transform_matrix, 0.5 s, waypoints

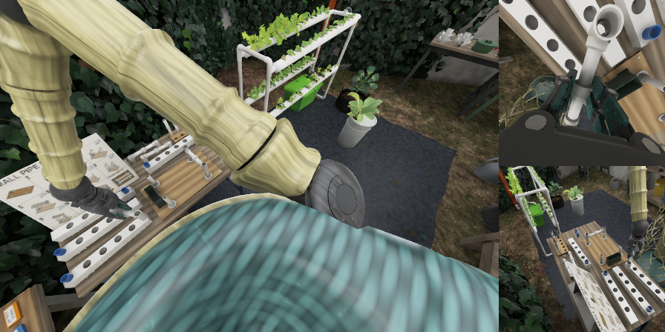R 652 86 174, 1 0 -100, 47 -88 0, 28. Base. Camera 93 -57 852, 33 -44 -83, -80 -60 0
matrix: 0.884 0.468 0.007 0.652 0.468 -0.884 0.003 0.086 0.008 0.001 -1.000 0.174; gripper: 0.028
base: 0.000 0.000 0.000

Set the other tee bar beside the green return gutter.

matrix: 0.993 -0.113 0.011 0.672 -0.113 -0.994 -0.002 -0.045 0.011 0.000 -1.000 0.195; gripper: 0.000
